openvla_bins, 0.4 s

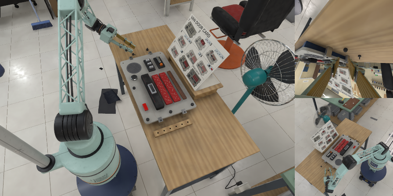R -128 -393 1442, 85 50 15, 36 -77 53, 40. Base. Camera 1036, 0 -57 -82

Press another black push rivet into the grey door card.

127 134 138 128 128 126 58 128 128 128
